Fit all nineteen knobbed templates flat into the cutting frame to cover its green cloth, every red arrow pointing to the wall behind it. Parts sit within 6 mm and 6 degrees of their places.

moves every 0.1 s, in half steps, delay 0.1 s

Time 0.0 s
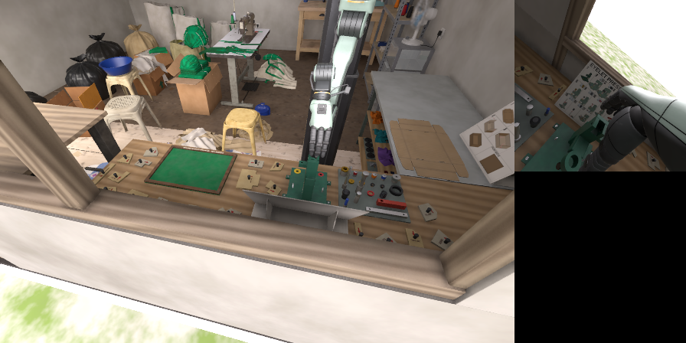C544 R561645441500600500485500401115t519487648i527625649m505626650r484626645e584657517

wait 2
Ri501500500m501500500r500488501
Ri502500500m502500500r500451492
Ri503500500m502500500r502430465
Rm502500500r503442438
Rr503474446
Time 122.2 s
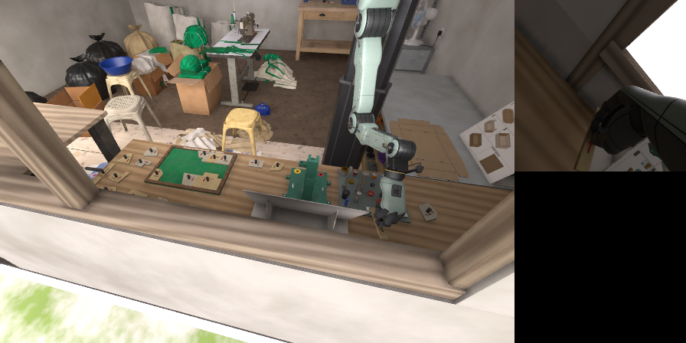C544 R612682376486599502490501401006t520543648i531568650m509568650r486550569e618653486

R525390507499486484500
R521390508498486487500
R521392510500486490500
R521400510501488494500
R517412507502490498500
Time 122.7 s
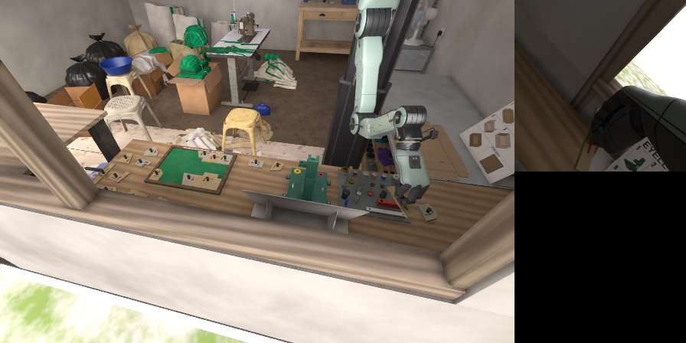C544 R620652378499600499503499400006t520543648i531568650m509568650r486550569e616647477

R515430505502492498500t501507498i499497499r500501500
R510450502502494498500
R504474501
R502492500500498500500
hold
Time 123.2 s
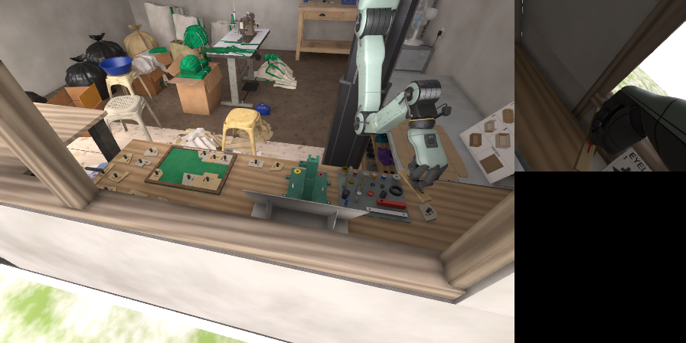C544 R624635379500600500509500400006t520543648i531568650m509568650r486551569e617641467

hold
R498498500
B500500497
B500500491
B500500484
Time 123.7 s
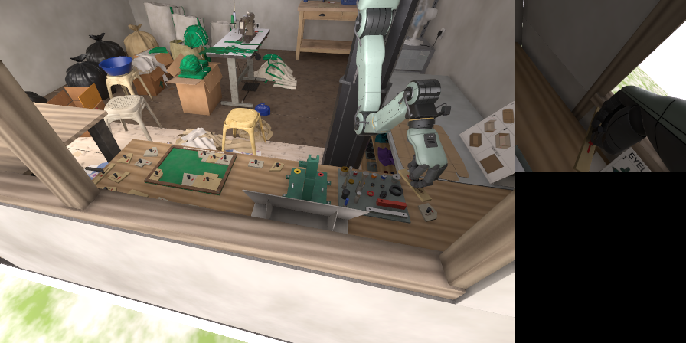C544 R623635379500600500509500400006t520543648i531568650m509568650r486551569e616641467

B500500479
R498500502 B500500473
B500500467
R498500502 B500500462
B500500457
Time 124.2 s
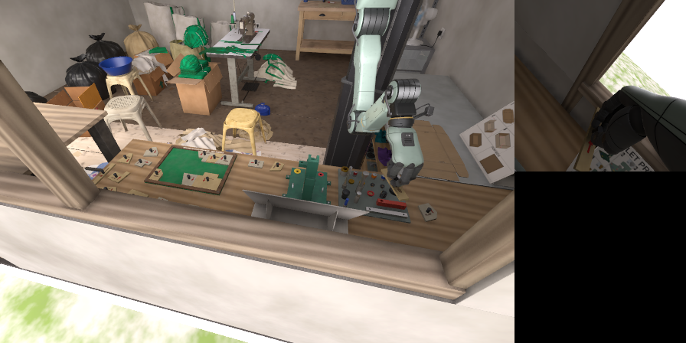C544 R606635381500600500499500400006t520543648i531568650m509568650r486551569e609641469

B500500452
R498500500 B500500448
B500500445
B500500442
B500500438
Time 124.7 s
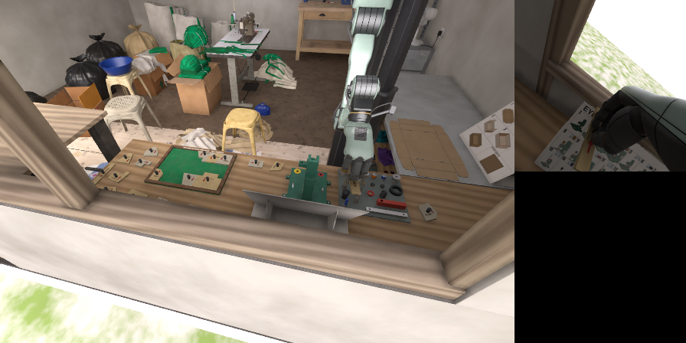C544 R573635389500600500479500402006t520543648i531568650m509568650r486551569e595641474

B500500435
B500500434
B500500434
R500500502 B500500432
B500500432
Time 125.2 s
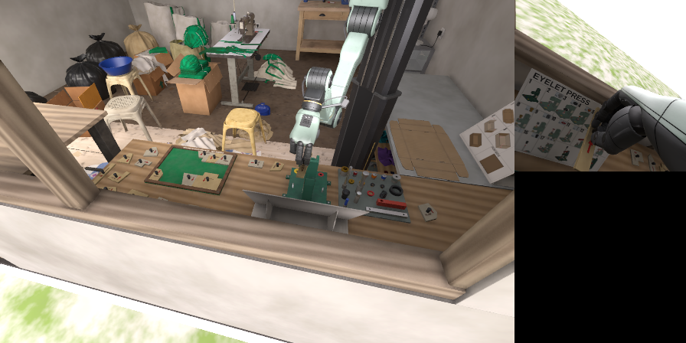C544 R535635408500600500455500411006t520543648i531568650m509568650r486551569e578641485

B500500432
B500500433
B500500435
B500500437
B500500439
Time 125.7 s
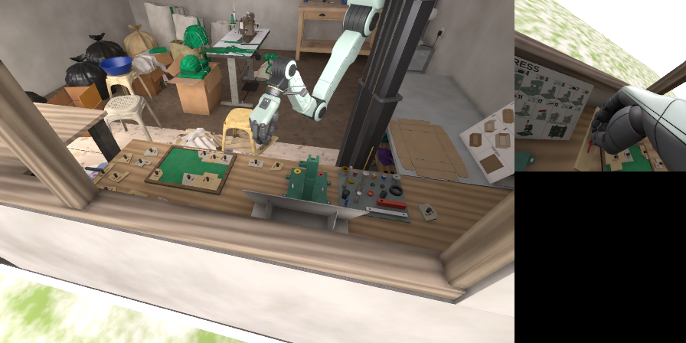C544 R503635437500600500434500425006t520543648i531568650m509568650r486551569e563641501

B500500442
B500500445
B500500450
B500500454
R502498498 B500500458
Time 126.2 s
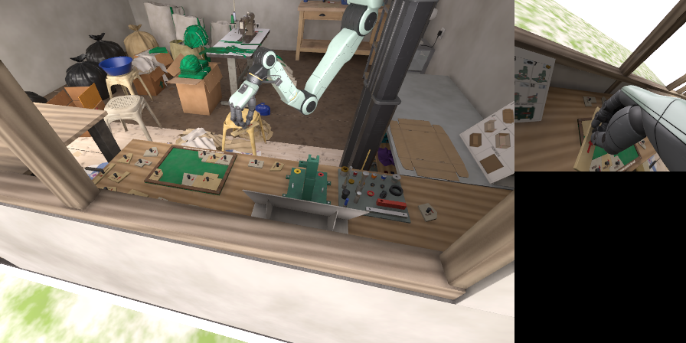C544 R482635466500600500419500441006t520543648i531568650m509568650r486551569e555641516

B500500463
B500500469
R500500498 B500500475
B500500480
B500500486
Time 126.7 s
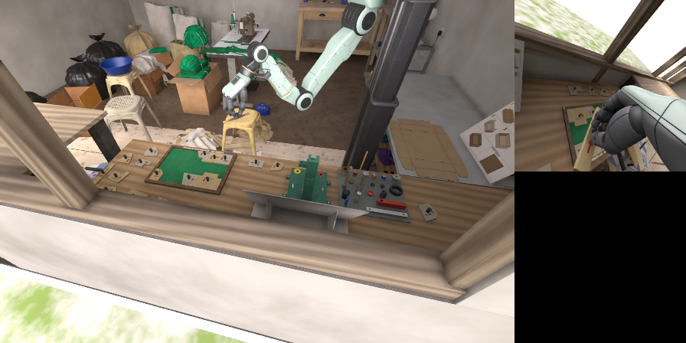C544 R473635485500600500413500451006t520543648i531568650m509568650r486551569e551641526

R500500498 B500500492
B501500498
B505500500
B510500501
B516500500
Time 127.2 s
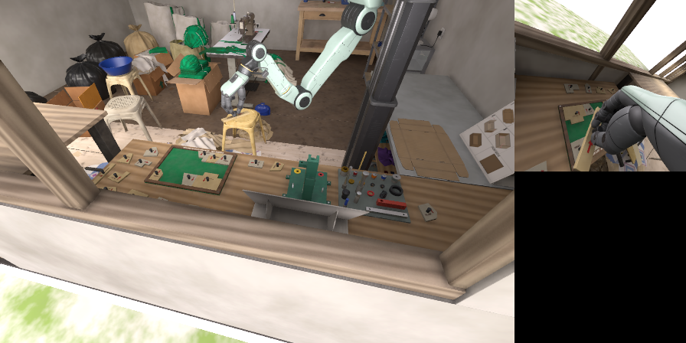C544 R471635488499600500412500453006t520543648i531568650m509568650r486551569e550641528

B523500500
B529500500
B534500500
B539500500
B544500500
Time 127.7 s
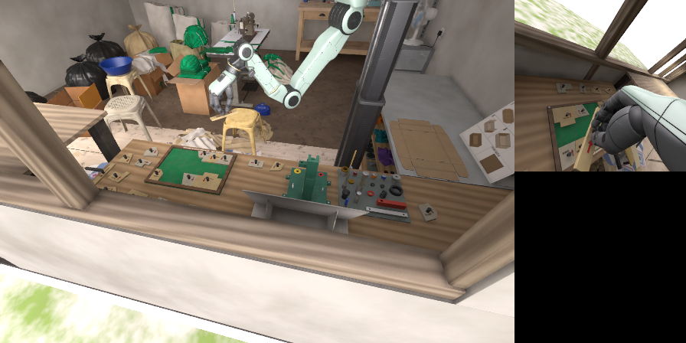C544 R456635492500600500412500453006t520543648i531568650m509568650r486551569e537641532

B549500500
B552500500
B555500500
B558500500
B561500500
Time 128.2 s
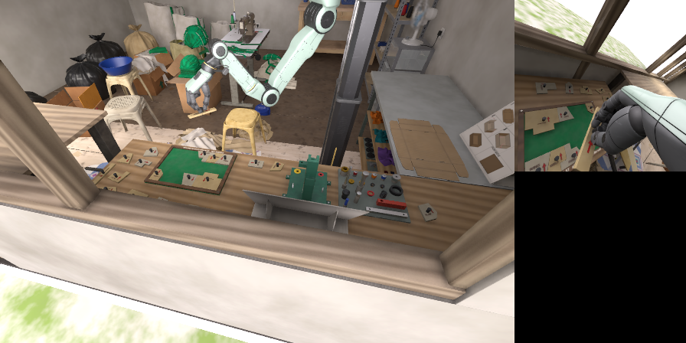C544 R428635498500600500412500453006t520543648i531568650m509568650r486551569e510641538

B563500500
B563500500
B563500500
B563500500
B563500500
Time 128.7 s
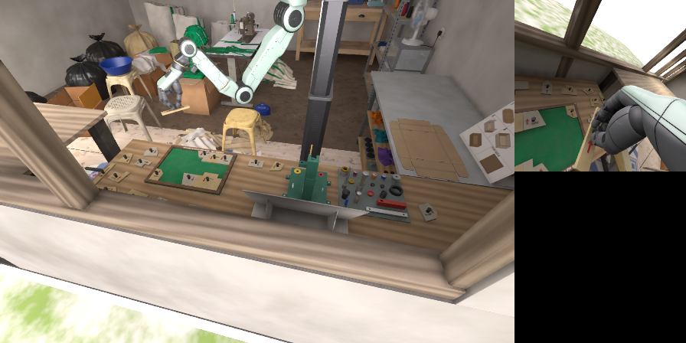C544 R394635507500600500412500453006t520543648i531568650m509568650r486551569e476641546

B562500500
B560500499
B557500499
B554500500
B551500500
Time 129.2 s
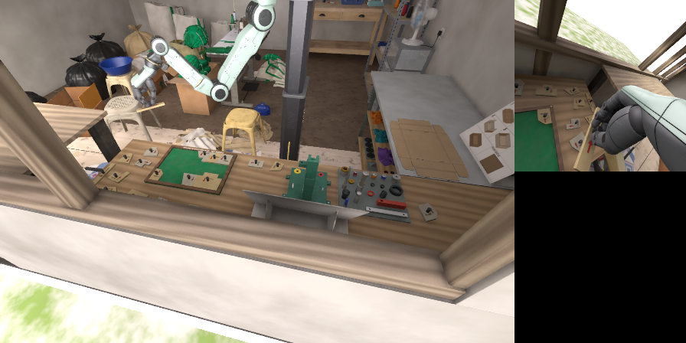C544 R361636515500600500412500453006t520543648i531568650m509568650r486551569e443641554

Rt502506498i499496498m500497499 B546500500
B541500500
B537500500
Rt501506499i499497499 B532500500
Rt501505499m499498499r500499501 B526500500
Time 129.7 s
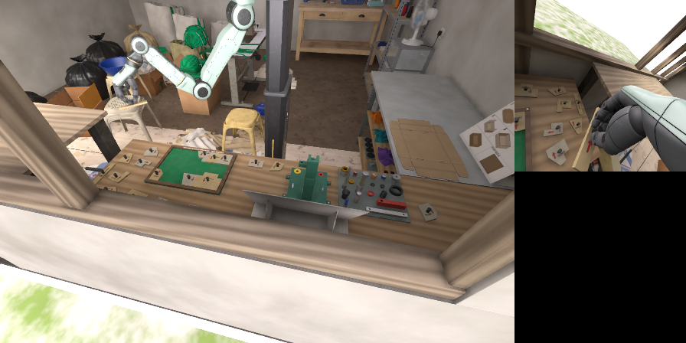C544 R338635520500600500412500453006t521543648i531568649m509568650r486551569e419641560

B520500500
Rr500499502 B514500500
Rt500505499 B508500500
hold
hold
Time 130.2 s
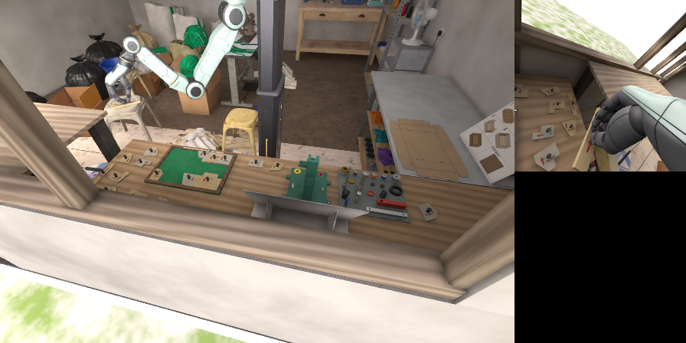C544 R330636522500600500412500453006t521542649i531568650m508568650r487550571e409641562

R512516492500494500500
R521538486500486500500
R533560476500478500500
R545576468500472500500
R554590463502466502500
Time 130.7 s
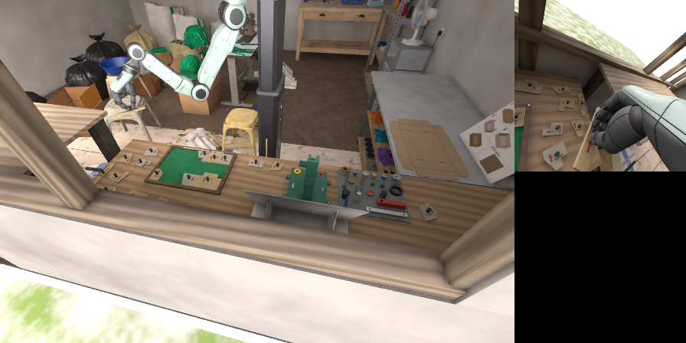C544 R336645518500600500418500442006t520543649i531568650m508568650r487550571e415645564

R558598460501464506500
R561602458502462509500t500506498
R558600460504462509500t500507498m500497499r500501499
R559602458506462509500r500501498
R559602458506462511500
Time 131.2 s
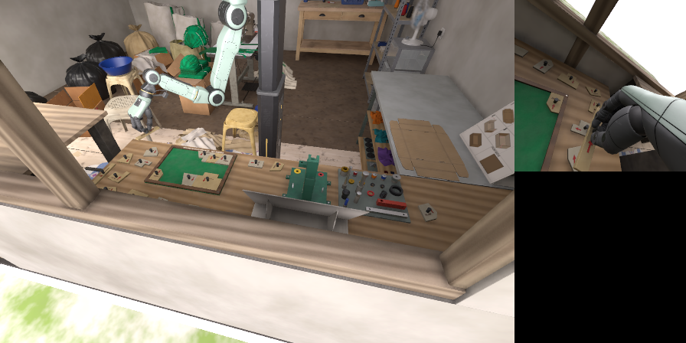C544 R352673507493600503444499417006t520543649i531568650m508568650r486550571e434656568

R558602460506464509500t500506498
R554598463507466507500
R540588473505472507500
R526578482503482505500
R514560492500492502500
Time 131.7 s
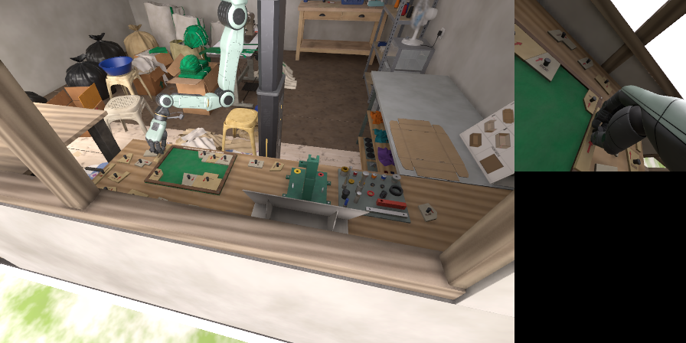C544 R365700497483598507471502404006t520543648i531568650m508568650r486551570e447660572

R505540497
R500520500500500500500
hold
hold
hold
hold
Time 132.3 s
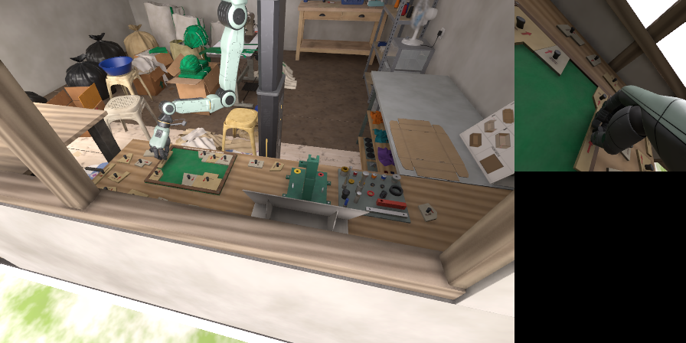C544 R366707497483598507474502404006t520543648i531568650m508568650r486551570e449660573

R500502500496500499500
R498504500
R500508502498500498500t499506498
R500510500
R498510500
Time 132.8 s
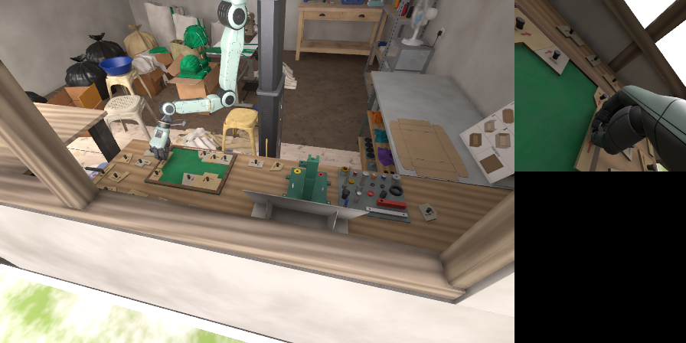C544 R366709497484599505474500404006t520543648i531568650m508568650r486551570e449660573

R498506498
R498502498
R496500499
R498500500
R500502500
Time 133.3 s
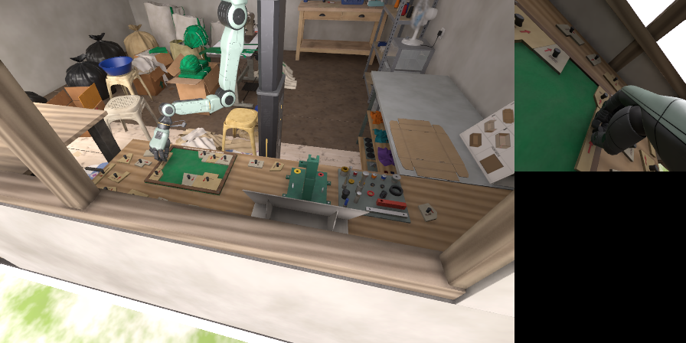C544 R366710496484599505474500404006t520543648i531568650m508568650r486551570e449660573

R500502500
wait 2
R500500500
Rt499505499i499498499
Rt500502500i500499500m500499500
Rt500499500i500501500m500501500
hold
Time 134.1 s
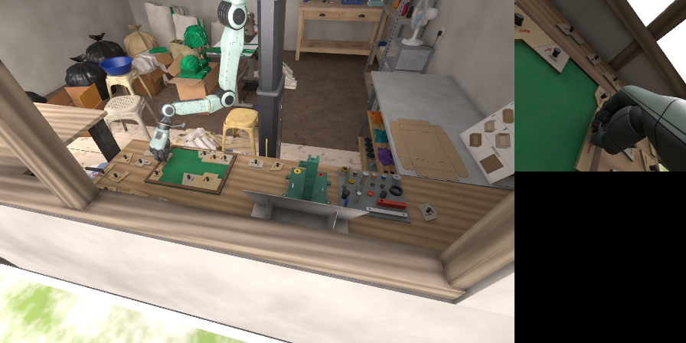C544 R366710496484599505474500404007t520542649i531568650m508569650r486551570e449660573

Ri500501500m500501500
Rt500499500i500501500m500501500
Rt500498500i500503500m500503500
Rt500498500
Rr500499502
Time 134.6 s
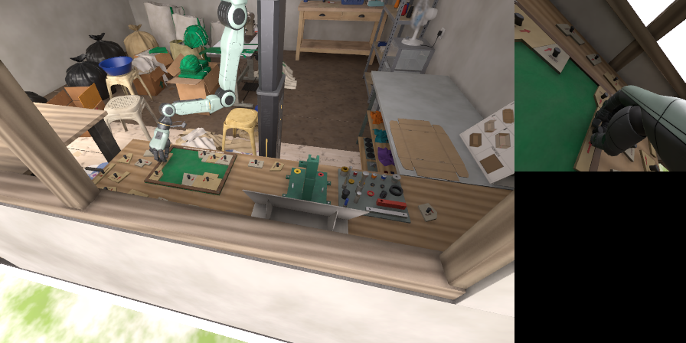C544 R366710496484599505474500404012t519540649i531571650m508572650r486551570e449660573

Ri500501500m500501500r500498505
R500496500498500498500t500499500i500502500m500502499r500499506
R496478501495500483500t500495500i500505500m500505499r500499506
R489460502491500470500i500506500m500505500r500499505
R475456503492504476500
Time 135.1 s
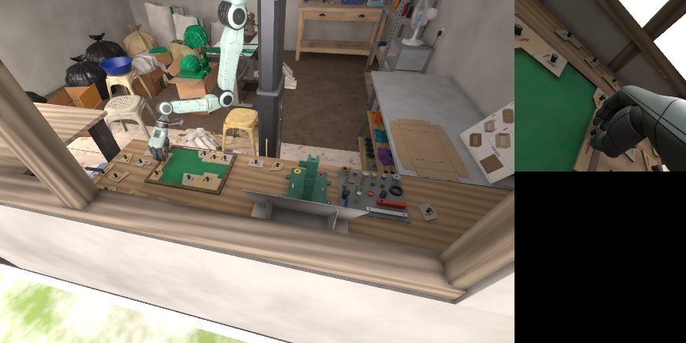C544 R366707496492600502473500404020t519537649i531575650m508576649r487549577e447660572

R458462506498510489500r500500502
R431474509500518498500
R404488511500526500500
R384498513500530500500
R375502513500530502500
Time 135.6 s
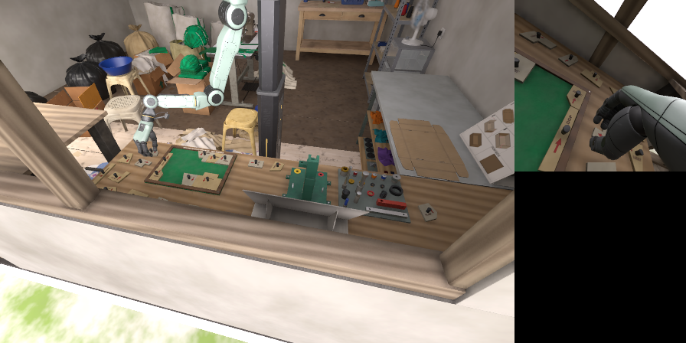C544 R348700498501600500458500409025t519534648i531578650m508578650r487548580e433655567

R373502515500530502500
R377500516502528502500
R388498514502524502500
R406500511499520504500
R429500509499516504500
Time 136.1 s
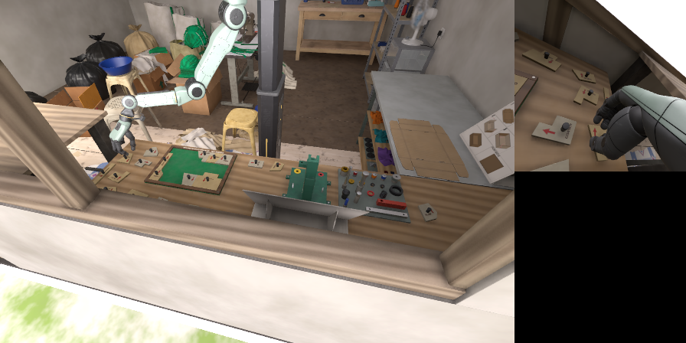C544 R315700502502600500437501422025t519534648i531578650m508578650r487548580e410642562

R454500506500510502500
R477500504
R494500501501502504500
hold
hold
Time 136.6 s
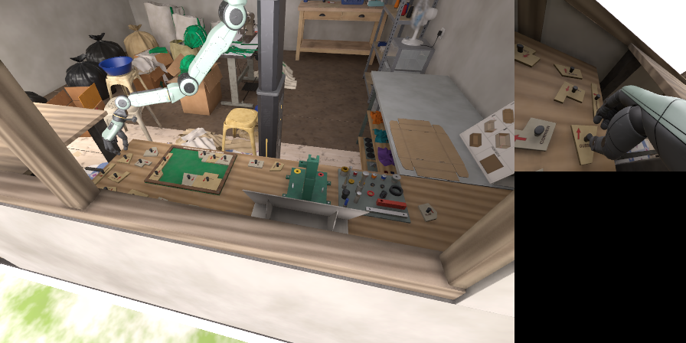C544 R306701503500600500432500427025t519534648i531578650m508578650r487548580e402635560

R500516502t500502500i500499500m500498500
R499534504t500501500i500501500m500499500
R500542502t500505499i500499500m500498499r500500498
R498542500t500501500m500499500r500500501
R500534500i500501500r500500501
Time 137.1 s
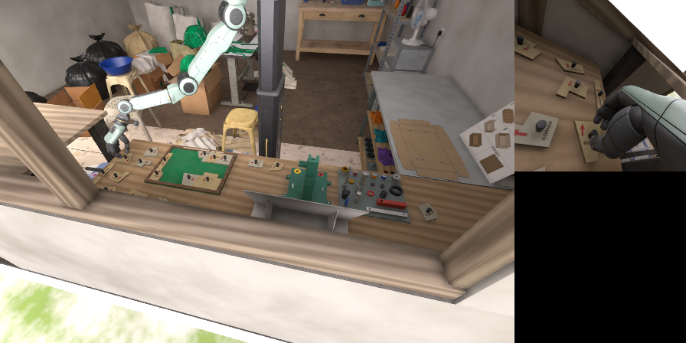C544 R306708503500600500432500427021t519537648i531578650m508576649r487549579e402634560

R502524502t500502500i500499500m500498500r500500499
R500512502t501505499i500498500m500497499r500500496
R500504500t500499500m501500500r500500501
Rm500501500r500500502
Rt500499501m500499501
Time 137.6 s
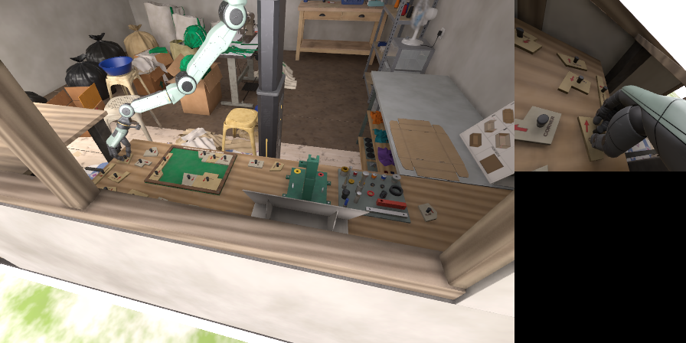C544 R306712504500600500432500427017t520539648i531576650m508574649r487548579e400632559

Rt500503500i500496500m500496500
Rt500504500m500495500
Rt500504500i500496500m500495500
Rt500504500i500496500m500495500
Rt500504500i500496500m500495500
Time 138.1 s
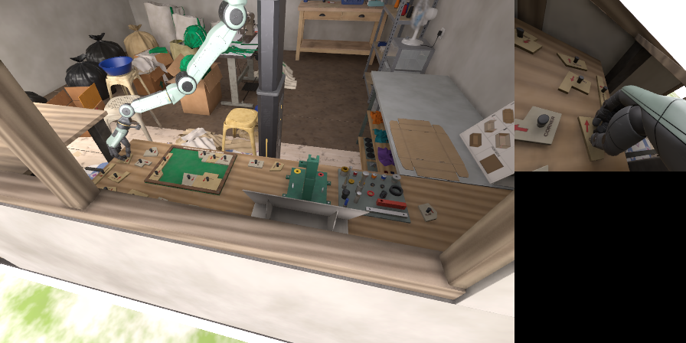C544 R306712504500600500432500427010t520541649i531572650m508569650r487549580e400633559

Rt500499500i500496500m500500499
Ri500495500m500500499
Rt500501499i500499500m500499499
Rt500506499m500496500r500500499
Rt500508498i499500499m500496499r500500496
Rt500506499
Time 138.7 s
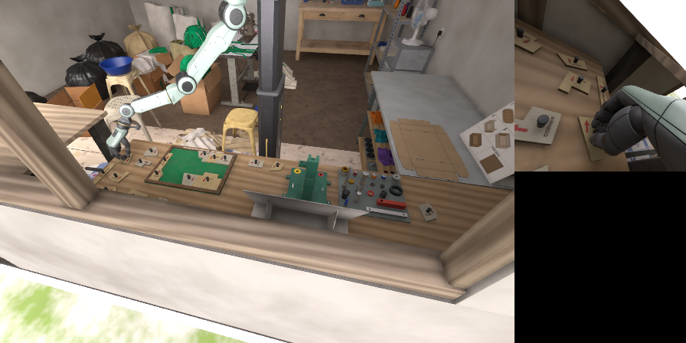C544 R306712503500600500432500427007t520541649i531568650m508568650r487549580e400632559

Rr500500496
Rr500500497
Rr500501497
R500498500i500498500
R500478500r500501498
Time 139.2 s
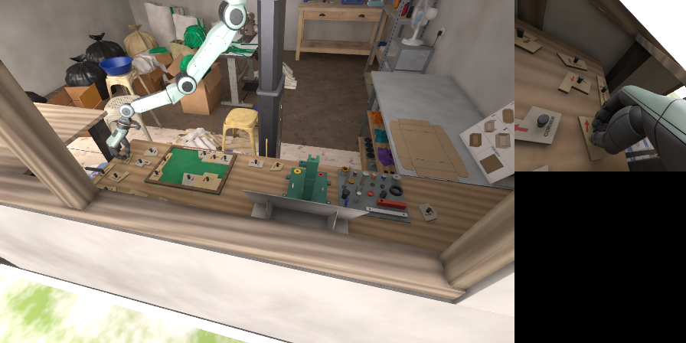C544 R306712504500600500432500427006t520543649i530569650m508568650r487549573e400632559

R500458500
R504446499i499498499
R513442494t500506498r500501499
R538456481500502498500r500501498
R565474467i500497499
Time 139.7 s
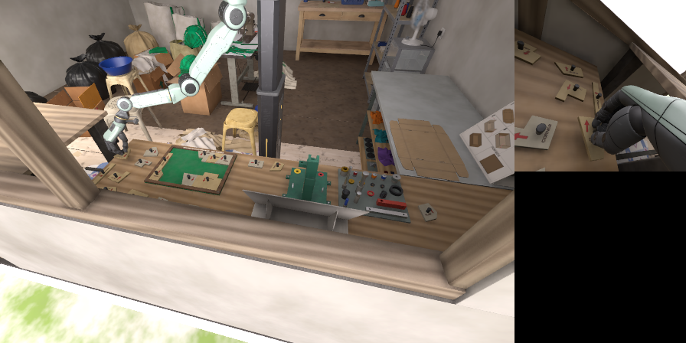C544 R307701503499600500432499427006t520543649i530568650m508568650r487550571e404636560

R590488454500502500500
R606496447500502500500
R614502444500502498500
R614502444
R614502444
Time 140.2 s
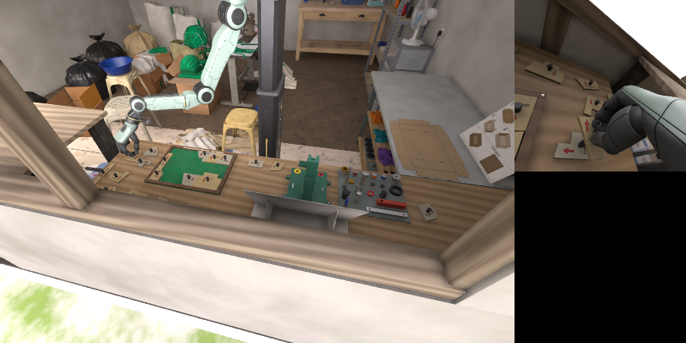C544 R332697491499600500430499429006t520543648i531568650m508568650r487551570e423649560

R612502444
R615502442
R614502444
R612502446500498498500
R610502445500496498500
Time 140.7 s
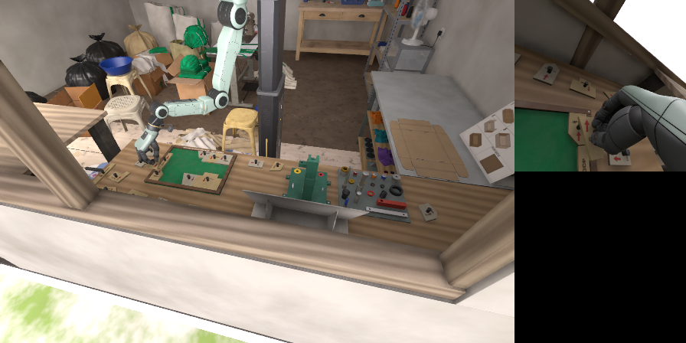C544 R363697475499600500430499429006t520543648i531568650m508568650r487551570e442656560

R601504450
R590510456500496500500
R563524469
R538538483
R518542491
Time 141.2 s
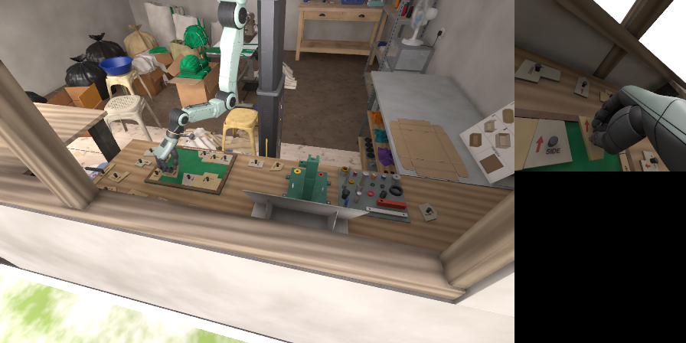C544 R389700463499600500432499427006t520543648i531568650m508568650r487551570e452658560

R505536497
R500520500
R500506502
hold
hold
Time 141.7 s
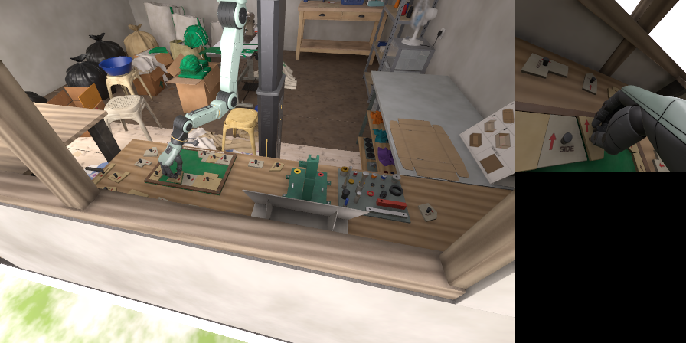C544 R391708462500600500432500427006t520543648i531568650m508568650r487551570e453659560

hold
hold
R498502500500498498500
R498504500498498498500
R498508500498498498500
R500510500
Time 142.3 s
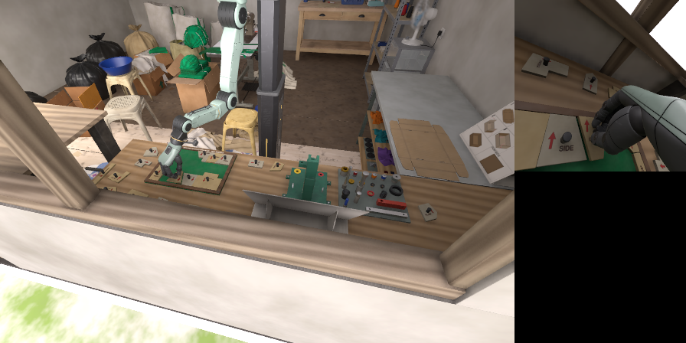C544 R391708462501600500433500426006t520543648i531568650m508568650r487551570e452659560

R502508498
R505506497
R505502497
R503500496
R502502498
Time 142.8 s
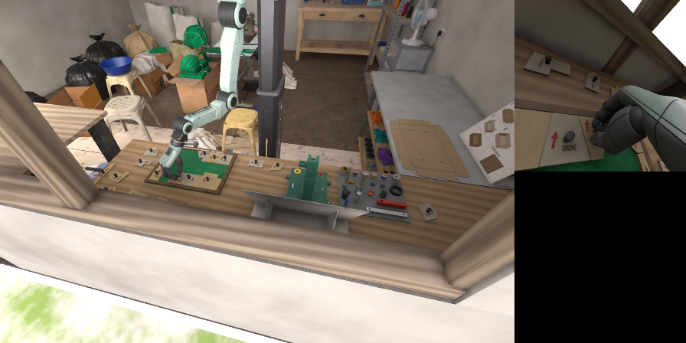C544 R391710461501600500433500426006t520543648i531568650m508568650r487551570e452659560

hold
R500502500
hold
hold
hold
hold
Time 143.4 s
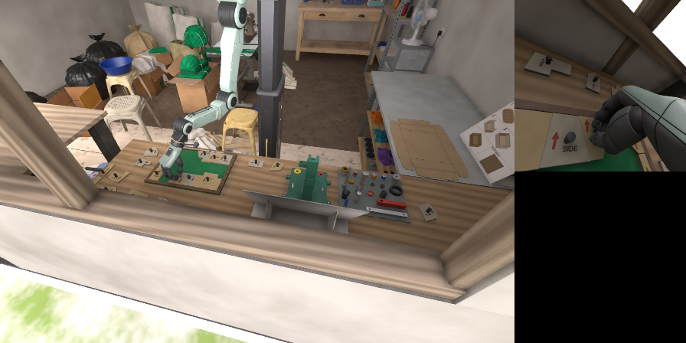C544 R392711461501600500433500426006t520542648i531568650m508567650r487551570e452658560

Rt500503499i500499499m500498499
Rt500501500i500500501m500499500
Rt500499500i500501500m500501500
hold
Rt500499500i500502500m500502500
Rt500499500i500502500m500502500
Rt500497500i500503500m500504500
Rt500496500
Rm500502500
hold
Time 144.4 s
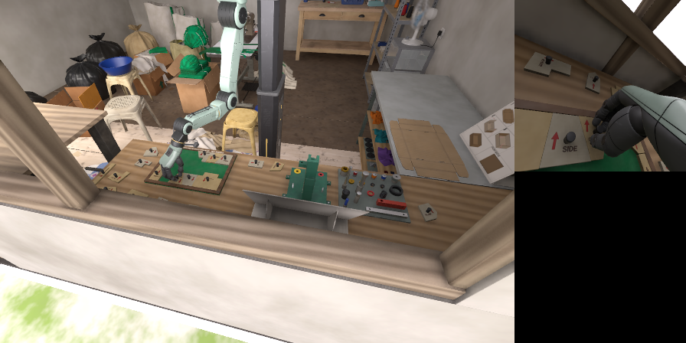C544 R392711461501600500433500426015t520538648i531572650m508572650r487551570e452658560

R500490500t500495500i500503500m500504500r500499502
R500472500500500502500t500493500i500505500m500506500r500498505
R505454497502498502500t500497500i500505500r500499506
R513446494502494500500r500499506
R529438485500484500500t500502500r500499505
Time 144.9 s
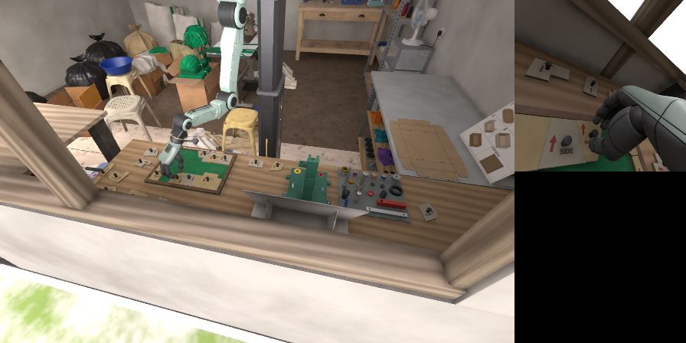C544 R392704460500600500434500425026t520532649i531577650m508578650r487549575e452658560

R550434473500472500500
R566430463500462500500
R575430459500456500500
R579428456500454498500
R580428454502454498500
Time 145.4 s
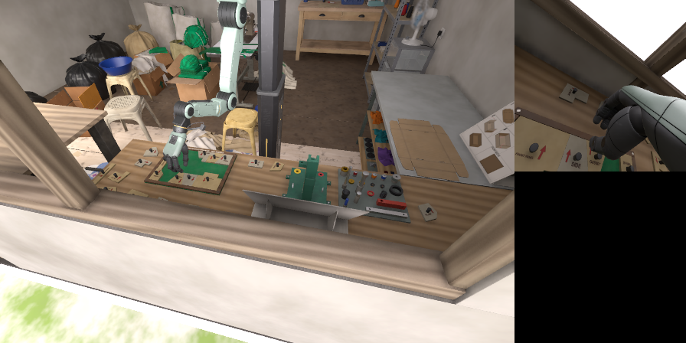C544 R409685452499600499461499408025t520534649i531578650m508578650r487548579e453657555

R580430454500454498500
R580430454500452498500
R580428454500452498500
R582428454500454498500
R577434457500458498500
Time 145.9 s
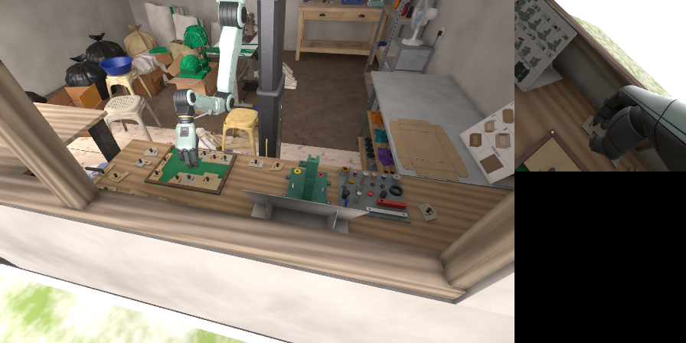C544 R431665439499600500504500400025t520534649i531578650m508578650r487548579e451651541

R569438460500462498500
R559448468500466498500
R545460476500474498500
R527474485500484498500
R512488492
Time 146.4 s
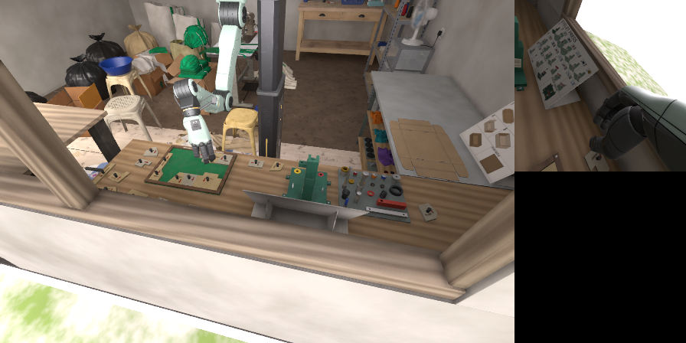C544 R447651430499600500535500406025t520534649i531578650m508578650r487548579e451642526

hold
hold
hold
B499500500
B495500500
B489500500
